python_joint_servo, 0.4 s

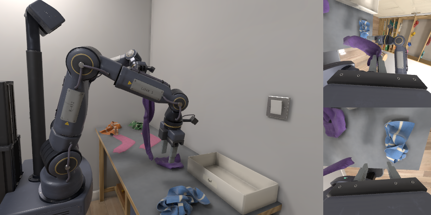R joints -16 14 -34 93 0 73 -17, 426 -309 948, 0 21 -98, 1 -98 -21, 55. L joints -10 23 40 71 6 70 43, 406 -95 1200, 0 -76 -65, 0 -65 76, 3. Torso joints 409. Base. Camera 94 -906 1231, 44 89 -14, 90 -44 4
right.servo_j([-0.287, 0.246, -0.593, 1.629, 0.006, 1.269, -0.297])
right.gripper.move(0.055)
left.servo_j([-0.172, 0.400, 0.692, 1.231, 0.113, 1.221, 0.752])
left.gripper.move(0.003)
torso.move(0.409)
base.move(0.000, 0.000, 0.000)

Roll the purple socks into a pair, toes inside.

right.servo_j([-0.209, 0.257, -0.604, 1.578, 0.055, 1.311, -0.396])
left.servo_j([-0.235, 0.435, 0.683, 1.290, 0.092, 1.113, 0.793])
left.gripper.move(0.000)
